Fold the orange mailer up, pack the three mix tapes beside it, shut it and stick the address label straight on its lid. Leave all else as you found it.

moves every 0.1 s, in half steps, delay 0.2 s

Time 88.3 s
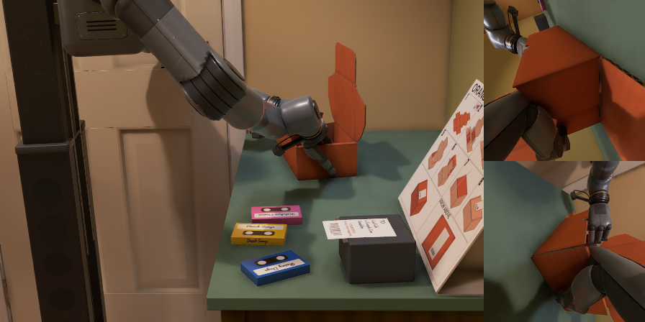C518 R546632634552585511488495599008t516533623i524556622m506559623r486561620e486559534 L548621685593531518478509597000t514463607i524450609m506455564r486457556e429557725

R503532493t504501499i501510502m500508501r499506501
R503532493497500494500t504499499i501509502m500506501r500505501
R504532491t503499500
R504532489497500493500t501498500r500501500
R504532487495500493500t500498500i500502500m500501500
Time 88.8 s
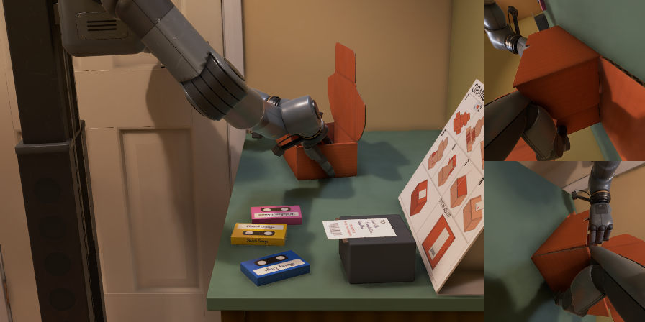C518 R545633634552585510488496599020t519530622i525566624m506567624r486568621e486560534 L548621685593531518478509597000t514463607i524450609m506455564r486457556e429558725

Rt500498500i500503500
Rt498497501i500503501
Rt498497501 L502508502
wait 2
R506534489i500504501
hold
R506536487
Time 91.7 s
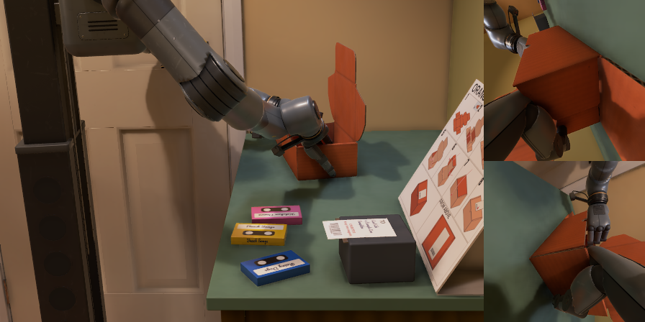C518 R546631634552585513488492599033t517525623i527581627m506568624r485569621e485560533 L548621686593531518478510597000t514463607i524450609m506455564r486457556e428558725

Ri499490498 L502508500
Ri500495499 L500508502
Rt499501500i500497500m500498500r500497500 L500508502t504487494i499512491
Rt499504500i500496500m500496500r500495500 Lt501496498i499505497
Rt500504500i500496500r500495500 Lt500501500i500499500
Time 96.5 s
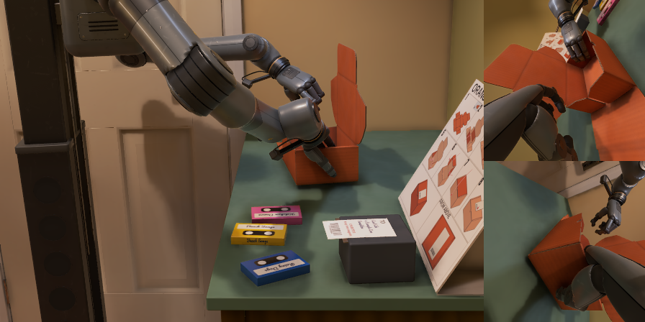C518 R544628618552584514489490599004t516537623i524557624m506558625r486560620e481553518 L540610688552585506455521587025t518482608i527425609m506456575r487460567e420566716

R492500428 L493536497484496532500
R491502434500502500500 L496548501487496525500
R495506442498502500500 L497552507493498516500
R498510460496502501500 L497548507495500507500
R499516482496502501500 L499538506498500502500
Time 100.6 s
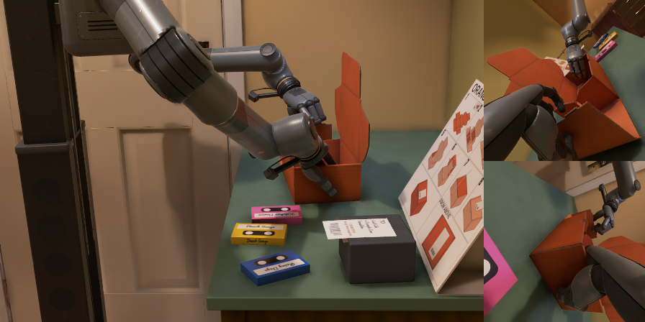C518 R542631593554584511491493599004t516537623i524556624m506557624r486559620e473545505 L537619664534591476469535588024t518482608i527425609m506456575r487460567e431571710

Lt500499500m500500501
Lm500500501
Li500502500
L500502502502498502500t499500500i500505500
L498500502506498501500
L498500502506500501500i500504500
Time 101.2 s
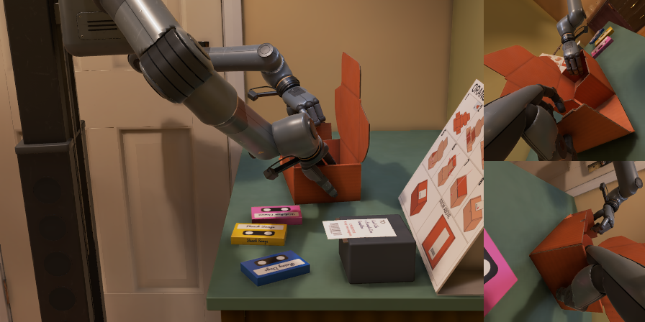C518 R542631593554584511491493599004t516537623i524556624m506557624r486559620e473545505 L537620664534592480468531589023t518481607i527425609m506457575r487460567e430570711

L498500500506500501500i500504500
L498500500506498499500t501500500i500504500
L496500503508498498500i500504500
L496500503508498500500i500504500
L496500503506498501500i499504500
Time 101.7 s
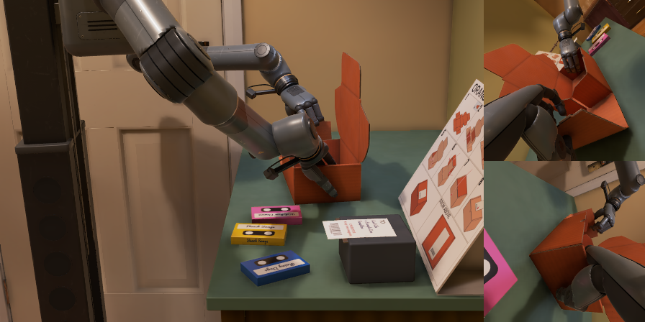C518 R542631593554584511491493599004t516537623i524556624m506557624r486559620e473545505 L536620665534593485467526591020t517481607i526433608m506457575r487460567e429570712

L496500503506498499500i499504500
L498500502506498499500i499504500
L498500502506498501500i499504500
L498500502506500501500i500504500
L498500502504500499500i500504500
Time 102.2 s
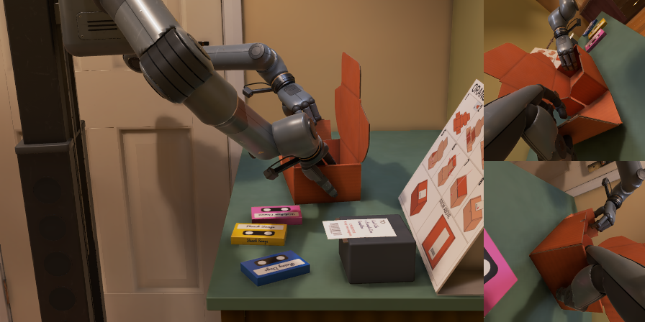C518 R542631593554584511491493599004t516537623i524556624m506557624r486559620e473545505 L534619666535593491466521592017t517481608i525438609m506457575r487460567e427569712

Li500504500
L502500500i500505500
Li500505500
Li500501500
Lt500495499i500502498m500500498r500500499
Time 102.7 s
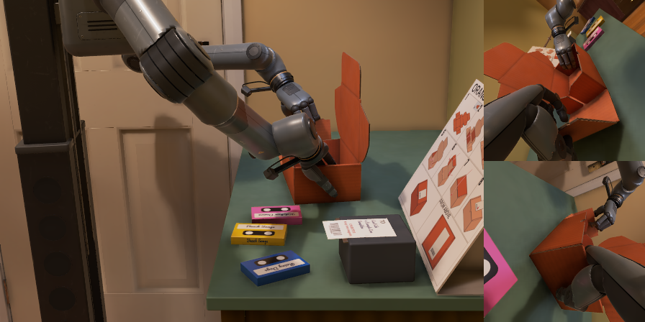C518 R542631593554584511491493599004t516537623i524556624m506557624r486559620e473545505 L533619667535593495466518592014t517481608i525445609m506457575r487460567e426569712

L504502499t501488497i500507494m500500497r500500497
Lt501483495i499512491m500500497
L504502499t501485495i499511492m500500497r500500497
L504502499t501485495i499510496m500500497r500500497
Lt502483494i499511495r500500497
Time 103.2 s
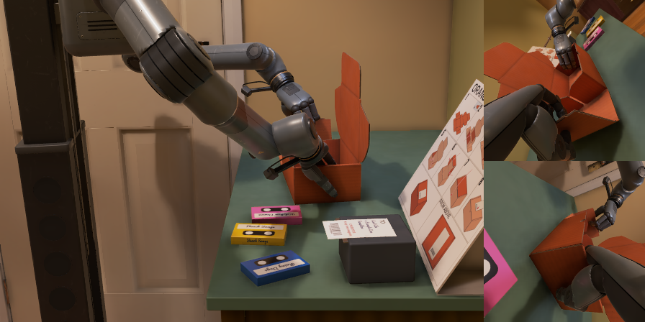C518 R542631593554584511491493599004t516537623i524556624m506557624r486559620e473545506 L534619667535593495466518592003t518474606i524452605m506456573r487460565e426569712

Li499512493m500500497r500500497
Rt507523491m500492496 L504500497t502483491m500500497r500500497
L504490491502500502500m500500497
L505478483507500503500t503483490i499512490m500500497r500499498
L506466470511498504500
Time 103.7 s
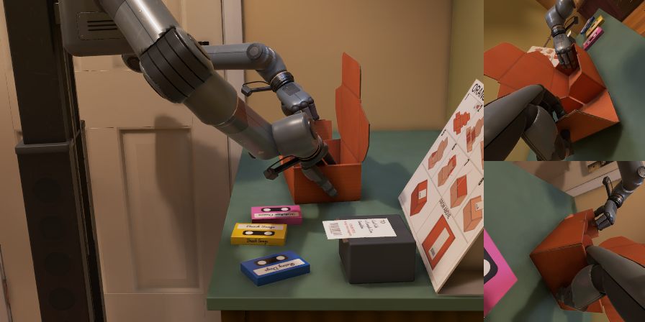C518 R542631593554584511491493599004t517537623i524556624m506557624r486559620e473545506 L533619667535593495466518592000t517471609i524456605m506454570r487460560e426569712

L506458458513498506500
L508458446516500507500m500500497r500499499
L508466437518500509500
L509476431518500509500
L508486427518500509500e555518461
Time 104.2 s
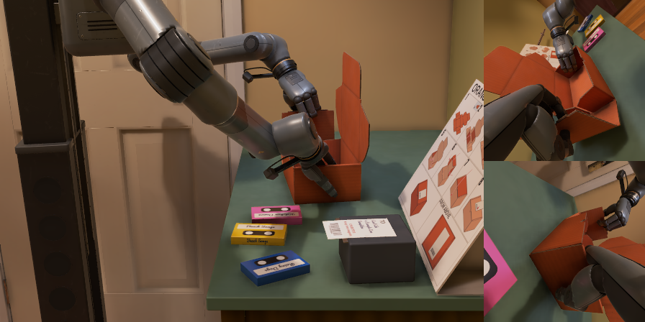C518 R542631593554584511491493599004t517537623i524556624m506557624r486559620e473545506 L534610659532595506465506594000t516471609i524457606m506452568r487459558e432570711

L508496427518500509500
L509506429516500509500
L509512441511498506500
L508516456507498505500
L506516476
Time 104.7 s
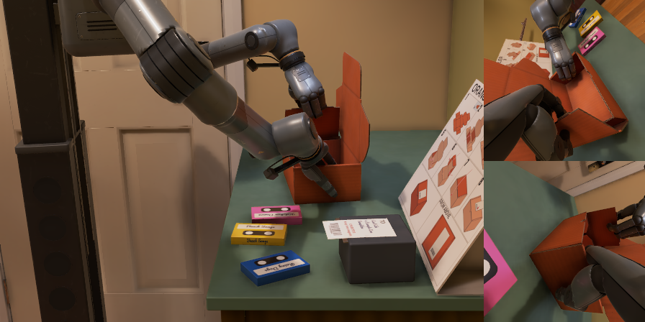C518 R542631593554583511491493599004t517537623i524556624m506557624r486559620e473545506 L535604642525594524466485593001t516471609i524457606m506451566r487458557e447573701

L504510491498500502500
hold
Lt506483489i499513487m500502500r500499499
L506506499t505485492i499511490
L505504513492500500500t502494497i500504496m500501500r500499500
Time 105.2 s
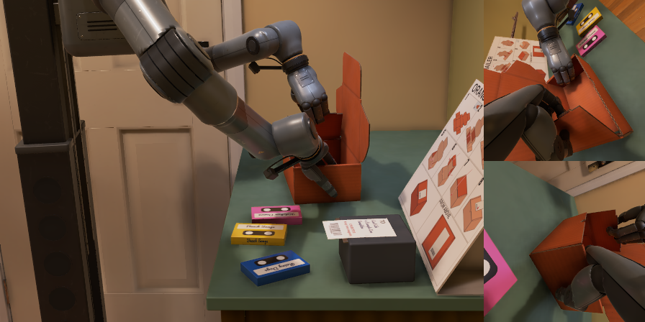C518 R542631593554584511491493599004t517537623i524556624m506557624r486559620e473545506 L535606637523593529466480592000t515471609i524456607m506452565r487458557e452574698

L504502532487500496500t500501500i500499500m500499501r500501501
L504502554481500496500m500499501
L505500568476500494500t500502500i500499501
L502502575476500490500t500503500i500498501
L500508573474500491500t501504499i501492501m500501502r500501502e437488535
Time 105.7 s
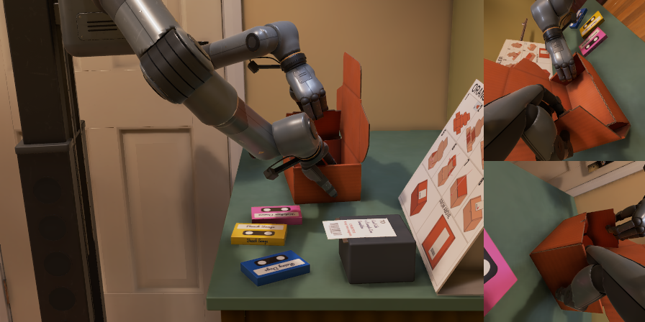C518 R542631593554584511491493599004t517537623i524556624m506557624r486559620e473545506 L536605644526595519466490593003t515472610i524455607m506452565r487458557e446573702

L504492571468494494500t501507500i502483501m500502504r500501505e446488527
L508474574464488495500t502509499i502481501m500503506r500501505e452486524
L500476584462482491500t501513503i502480501m500503506r500501506e438488516
L486492594459476490500t501514510i502480504m500502505e417490504
L472512595463476489500t500514514i501484508r500500503e415492492
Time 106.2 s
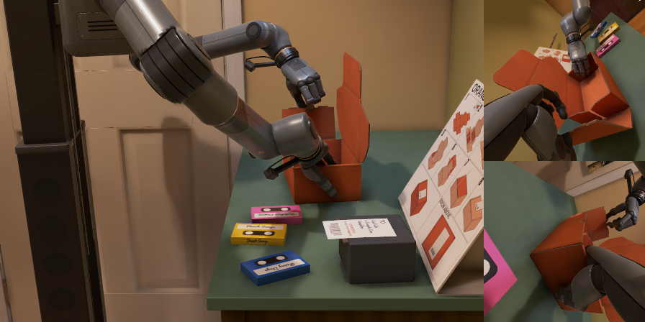C518 R542631593554584511491493599004t517537623i524556624m506557624r486559620e473545505 L536602664534594494461520590020t517482609i525436609m506454571r487459562e431570712

L468526588469480488500t500506510r500500502
L474526566478484490500t500502502i500494505
L484518542486490492500t500497497
L494510522t500498496
L499504506498498500500t500499497
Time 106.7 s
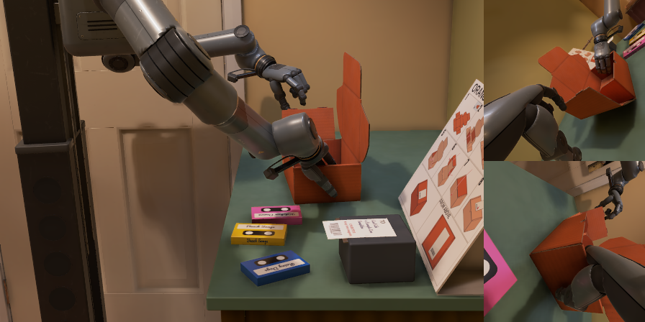C518 R542631593554584511491493599004t517537623i524556624m506557624r486559620e473545506 L529605686546585475449548571043t517495622i527416618m506456574r487460567e412568710

Lt500499497
hold
hold
L504502499
Lt500501501i500499501m500500501
Lt500503503i500495504m500500510r500501504
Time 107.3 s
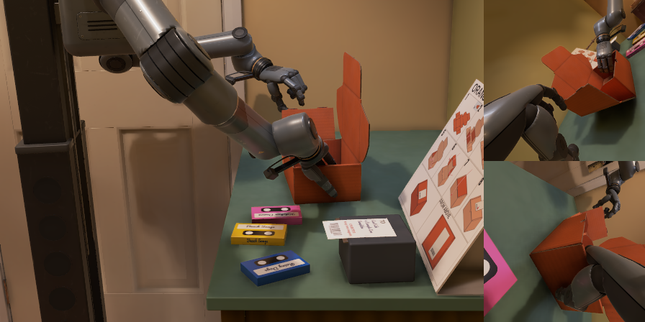C518 R542631593554584511491493599004t517537623i524556624m506557624r486559620e473545506 L529605687547584474449550570041t517492617i527415618m506456574r487460567e410568709

Lt500511505i501487505m500491529r500499522
Rt505523490 Lt500516505i501483504m500465545r499475548
Lt500515502i501486501m500445537r496448549
Lm500452519r495438529
Lt500504499m500469503r496456506
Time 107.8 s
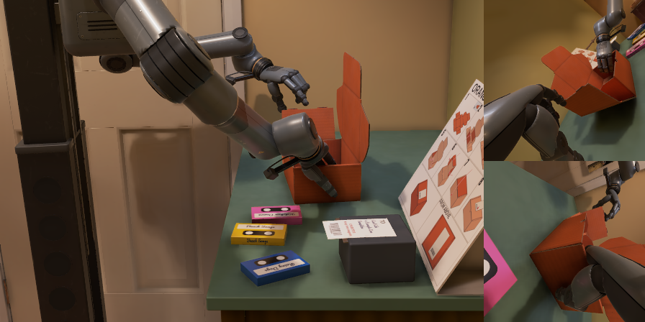C518 R542631593554584511491493599004t517537623i524556624m506557624r486559620e473545506 L529605687547584474449550570073t517507623i529397624m506436615r487450605e410568709

Lm500486499
Lr499492498
Lt500499500i500501500m500501500r500500499
L503514495497502496500t500494501i499506501m500508500r501507500
L504530489491504494500t500489501i499511501m500513500r501512500
